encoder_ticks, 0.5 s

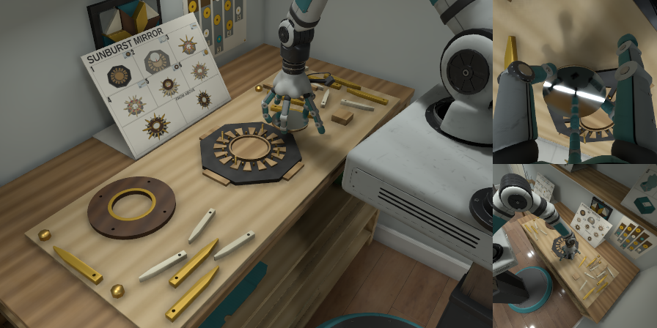R joints 16 45 108 0 27 -94, 538 -135 84, 0 0 -100, 19 98 0, 97, tips 0 -58 146, 96 -31 142, 33 45 146, -33 45 147, -94 -31 144. Torso joints 788. Base. Camera -91 704 743, 54 -57 -62, -72 -69 1
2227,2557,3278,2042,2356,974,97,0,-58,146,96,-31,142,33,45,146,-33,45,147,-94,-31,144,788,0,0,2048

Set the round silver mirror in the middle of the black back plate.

2079,2579,3242,2051,2373,1163,83,0,-45,144,96,-31,142,25,35,145,-25,35,145,-94,-30,144,788,0,0,2048
